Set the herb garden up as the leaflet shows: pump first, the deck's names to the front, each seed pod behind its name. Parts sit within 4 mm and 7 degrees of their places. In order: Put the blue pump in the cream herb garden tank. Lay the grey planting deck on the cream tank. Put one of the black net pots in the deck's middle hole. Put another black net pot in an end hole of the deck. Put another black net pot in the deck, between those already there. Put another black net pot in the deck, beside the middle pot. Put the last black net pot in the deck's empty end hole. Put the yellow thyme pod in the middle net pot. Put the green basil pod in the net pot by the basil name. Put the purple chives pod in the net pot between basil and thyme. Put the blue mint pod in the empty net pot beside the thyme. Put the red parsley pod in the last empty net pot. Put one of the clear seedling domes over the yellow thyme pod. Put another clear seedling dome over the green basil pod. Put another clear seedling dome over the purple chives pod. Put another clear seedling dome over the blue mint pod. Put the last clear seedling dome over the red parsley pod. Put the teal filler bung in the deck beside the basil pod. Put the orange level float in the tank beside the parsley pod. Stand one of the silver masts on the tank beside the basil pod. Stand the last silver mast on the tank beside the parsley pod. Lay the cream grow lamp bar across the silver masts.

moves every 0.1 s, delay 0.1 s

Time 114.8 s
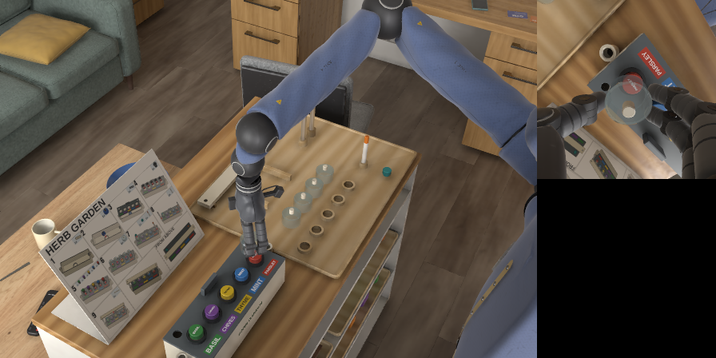C543 R489807523500600500527500404046t500466676i515534678m485534678e570685590

R476499450
R477501452
R480504457
R486505470
R493506483
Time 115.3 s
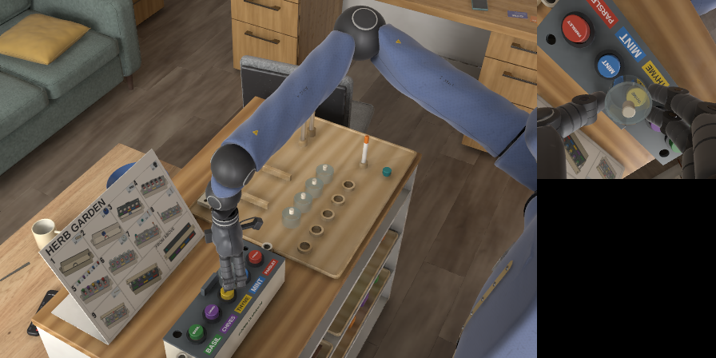C543 R477808499500600500527500404046t500466676i515534678m485534678e553687571

R498504493
hold
R500499499
hold
hold
hold
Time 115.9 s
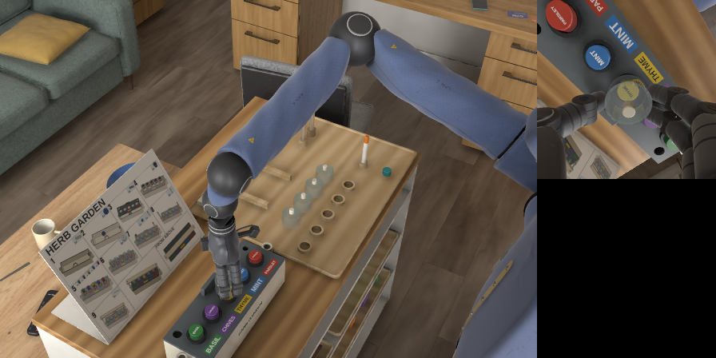C543 R476810496500600500527500404046t500466676i515534678m485534678e550689568

R500503499
R500507499
R500511499e496506497
R500512498
R500510498
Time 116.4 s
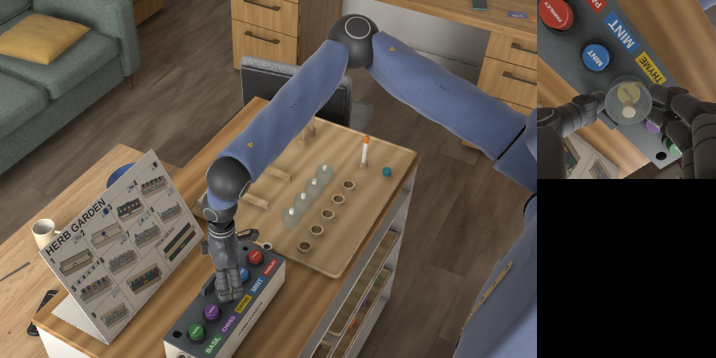C543 R475814496500600500527500404046t500466676i515534678m485534678e549690568

R500508499t500509498i500493499m500493499
R501507499t500503500i500497500m500498500
R501506498t500499500i500501500m500501500
Rt500498500i500502500m500502500
Rt500497500i500503500m500503500
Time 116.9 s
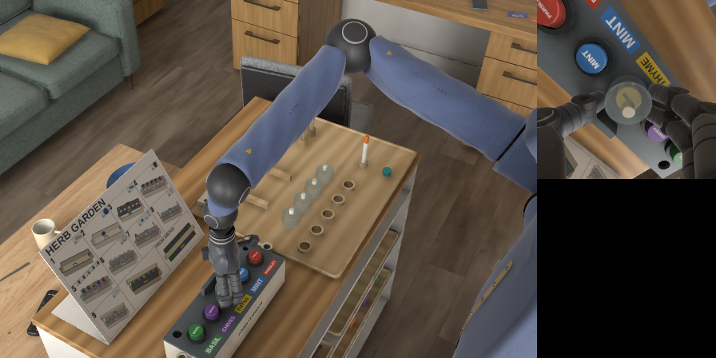C543 R475818496500600500527500404048t500464677i515536678m485535678e548693568

Rt500496500i500504500m500504500
Rt500495500i500504500m500504500
hold
R501498499t500497500m500502500
R501491499
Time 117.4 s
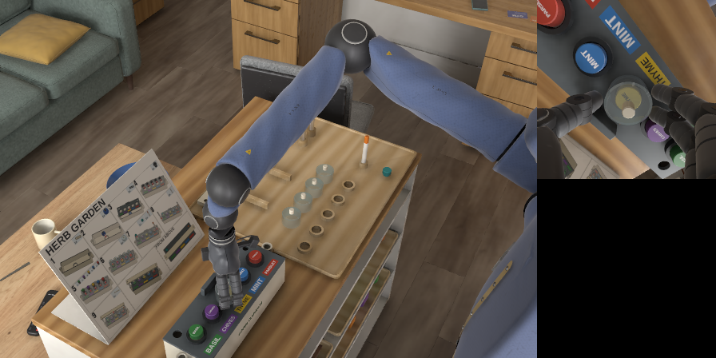C543 R475818496500600500527500404058t500459677i515540678m485539678e548694568

R500483499m500501500
R501472500
R503466503
R510472518e516482513
R519484534
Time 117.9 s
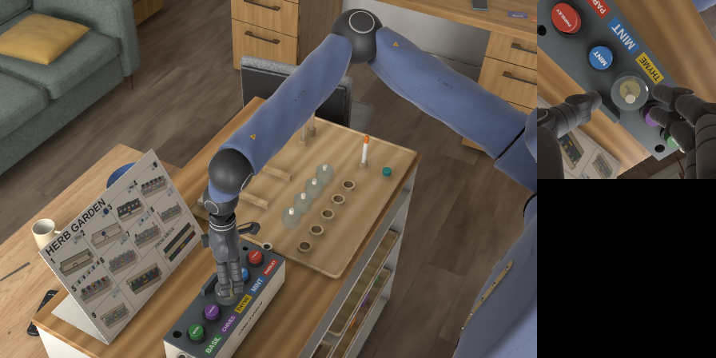C543 R476806498499600500527500404060t500458677i515540678m485541678e551688569

R524497544
R526504549
R526508549e531504535
R526508549e532503533
R527509548e533505533
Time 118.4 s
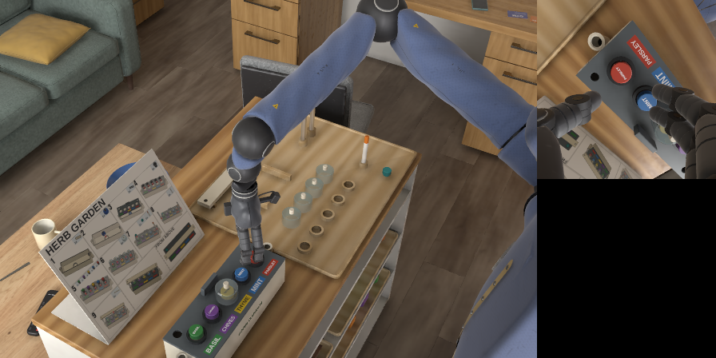C543 R489807523499600500527500404060t500458677i515540678m485541678e567685587

R527508548e534507532
R527509549e535507531
R526509549e535508529
R526509550e536508527
R526509549e537509526
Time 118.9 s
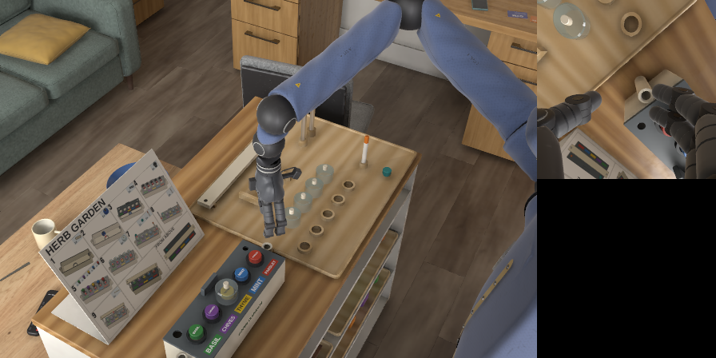C543 R502812550499600500527500404060t500458677i515540678m485541678e586687605

R526511548e536510524
R525514547e534511522
R524519543e528514518
R520522536
R513522522
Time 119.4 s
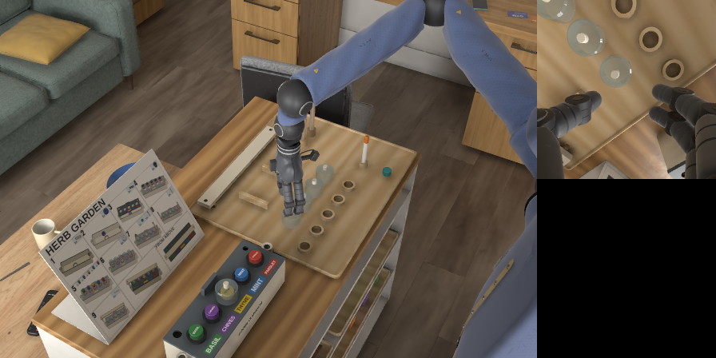C543 R514819574500600500527500404060t500458677i515540678m485541678e605692617

R506517509
R501508501
hold
hold
hold
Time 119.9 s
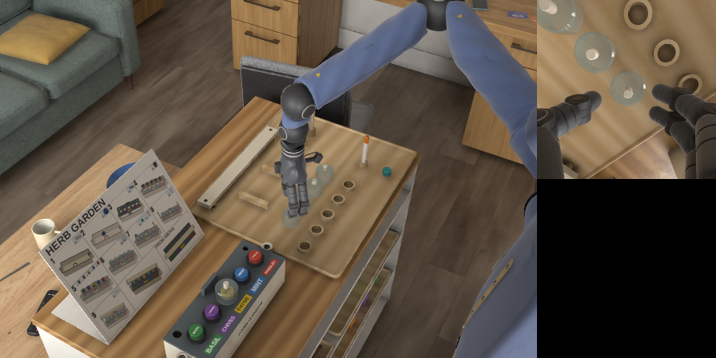C543 R517827580500600500527500404060t500458677i515540678m485541678e608697620

R501505499
R501513499
R501521499
R500525499t500504500i500495500m500496500e493516501
R500521499t500505500i500494500m500495500e493512500
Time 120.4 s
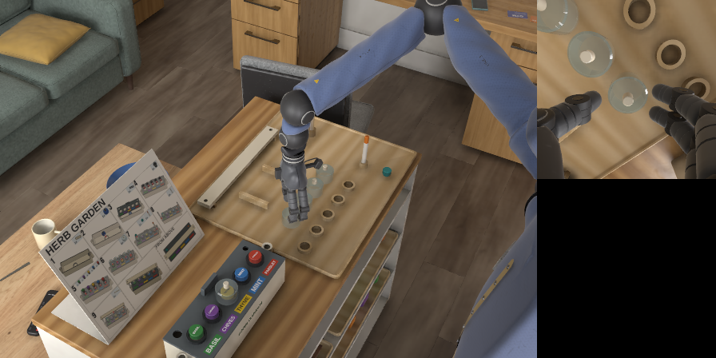C543 R517832580500600500527500404060t500458677i515540678m485541678e607700621

R501514498t500505500m500495500
R501506498t500505500i500494500m500495500
Rt500505500i500494500m500495500
Rt500501500i500499500m500499500
Rt500505499i500497499m500497499
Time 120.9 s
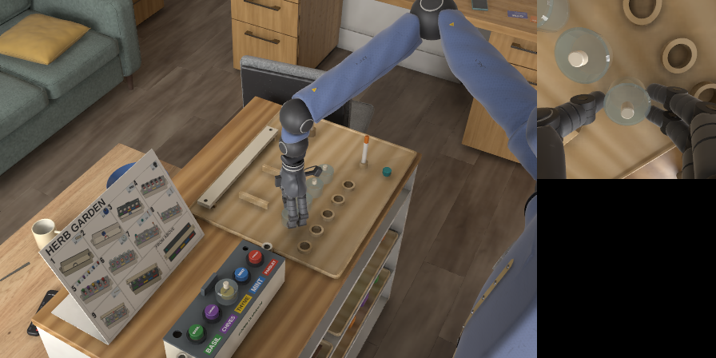C543 R517840580500600500527500404048t500463677i515533679m485535678e605704621

R500497499t500509498i500493498m500494499
R500491498t500513496i500490497m500491497
R500482497m500491498
R499467495t500513497i500490498m500490498
R496455491t500512497e503477495
R491449482e496473490
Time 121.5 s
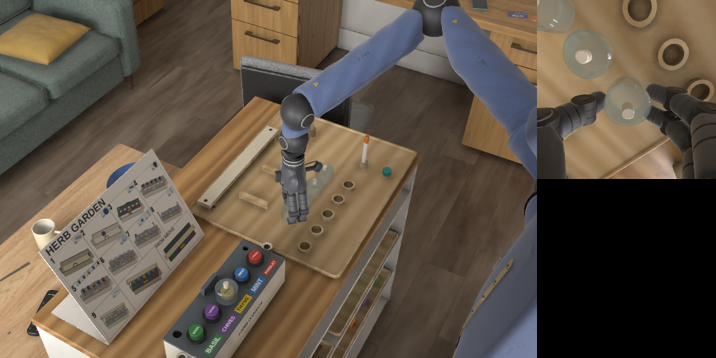C543 R517833580499600500527500404046t500465676i515533678m485534678e607700621

R486451473e488474486
R481461463e478480483
R476470456e469485480
R474482451e463491477
R474488449e461495475
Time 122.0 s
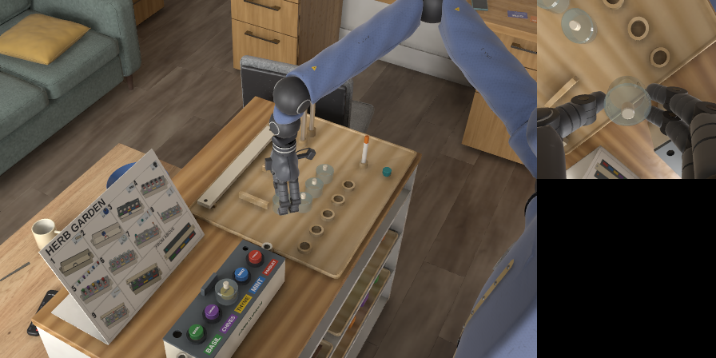C543 R509811564499600500527500404046t500465676i515533678m485534678e599687613

R474490448e461497474
R474490448e461498473
R474491448e462499472
R474491448e463498469
R473490448
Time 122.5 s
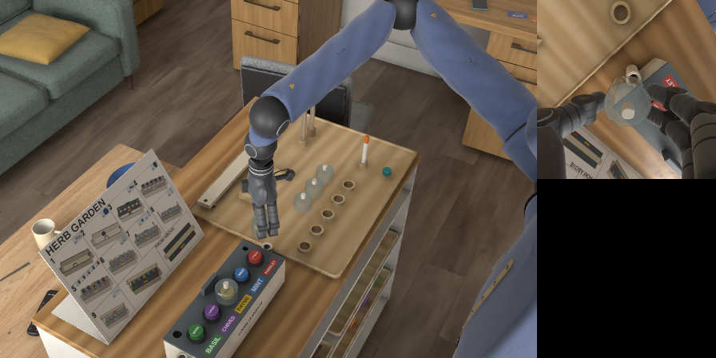C543 R497806540500600500527500404046t500465676i515533678m485534678e578684597

R473490449
R474491449
R474491448e466499462
R474491448e468498460
R473490447e470490453
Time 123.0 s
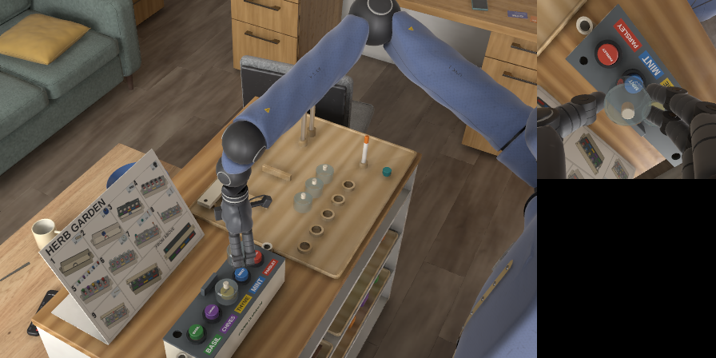C543 R481802510500600500527500404046t500465676i515533678m485534678e560683578

R474491448e473485449
R473491448e474490450
R474497449e473503454
R474504450e473511456
R477516456
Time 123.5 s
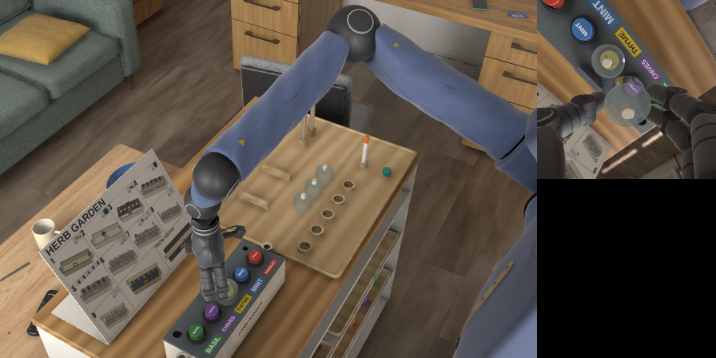C543 R467798483500600500527500404046t500465676i515533678m485534678e545678551

R482525464
R491526479
R497518492
R501509499
hold
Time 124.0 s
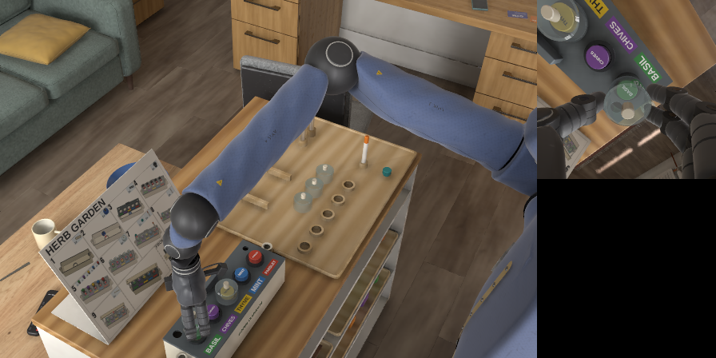C543 R459809467500600500527500404046t500465676i515533678m485534678e536687538

hold
hold
hold
hold
R501500500
hold
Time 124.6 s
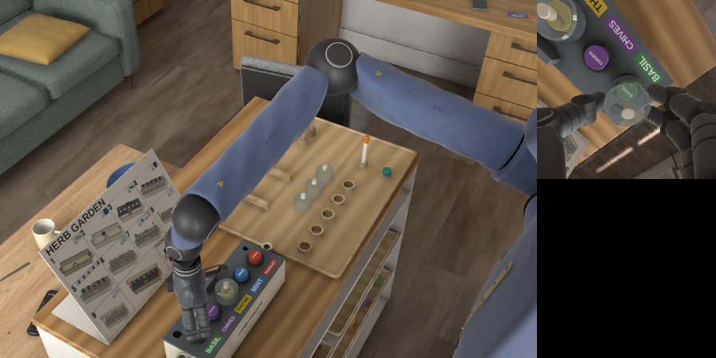C543 R460810468500600500527500404046t500465676i515533678m485534678e536687538

hold
hold
R501503499
R501508498
R501512498
R501512499
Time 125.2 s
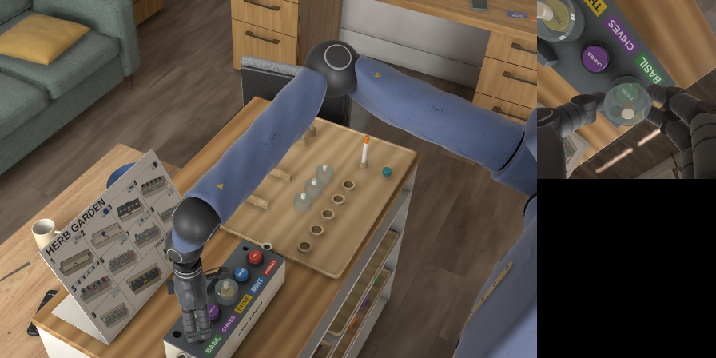C543 R460812468500600500527500404046t500465676i515533678m485534678e536689538

R501510499
R501508499t500509498i500492498m500493498
R501506499t500503500i500497500m500497500e498504497
R501505499t500499500i500501500m500501500
R501502499t500498500i500502500m500502500
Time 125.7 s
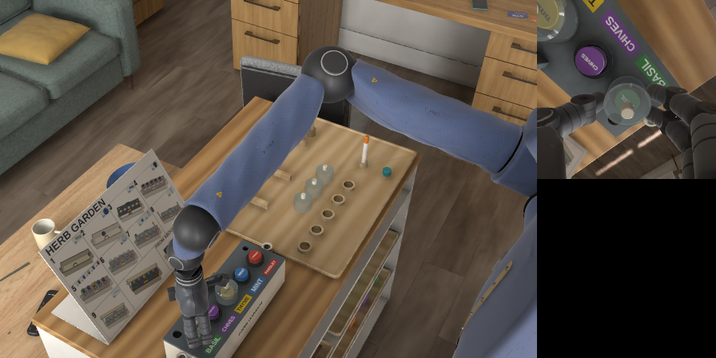C543 R460818468500600500527500404046t500464677i515533678m485534678e535692538

Rt500497500i500504500m500504500
Rt500496500i500505500m500505500
Rt500496500i500506500
Rm500503500
R501498499t500498500
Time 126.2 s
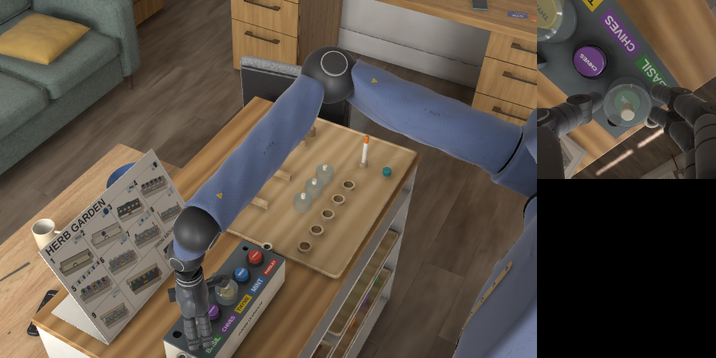C543 R460818468500600500527500404058t500459677i515539678m485539678e535692538

R500492499
R500483499m500501500
R501469500
R504460503
R511463517500499500500
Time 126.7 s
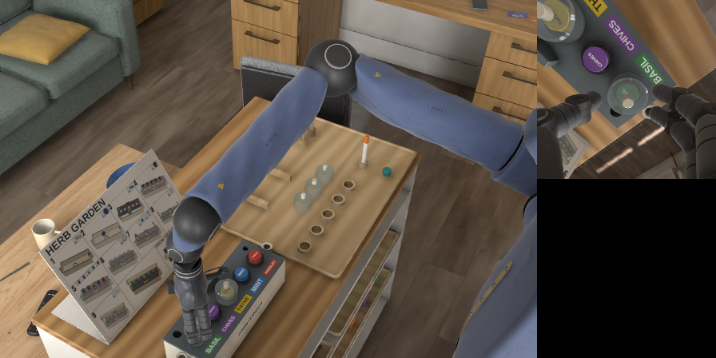C543 R460812468500600500527500404060t500458677i515541678m485541678e536688539

R518475533500497499500e519480528
R524489544500496499500e522486537
R527499549500496500500e524493542
R528506550500496499500
R528507550500495499500
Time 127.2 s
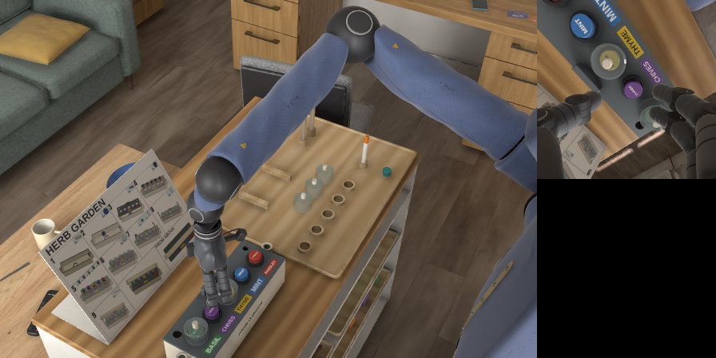C543 R471802488499600500533500405060t500458677i515541678m485541678e547679555

R527508548500495500500
R527509549501495500500e527501539
R527508550501495499500e528499536
R528507549500494499500e530500535
R528508549500494499500e532501535
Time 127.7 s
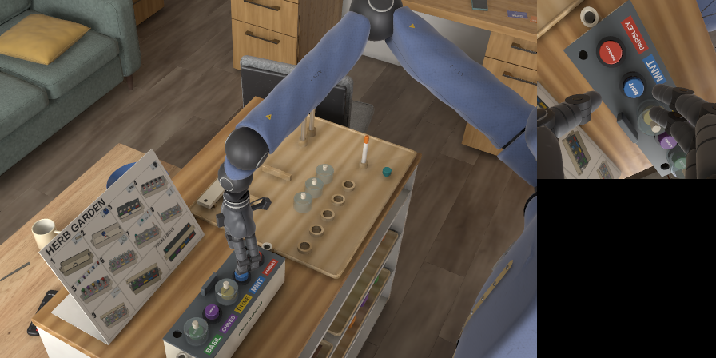C543 R483806513499600500541500409060t500458677i515541678m485541678e562678577

R527508548500494500500e531504533
R527508549501495500500e532504532
R528509549501495499500e533503530
R527508548500494499500e534504529
R526507549500494500500e535505528
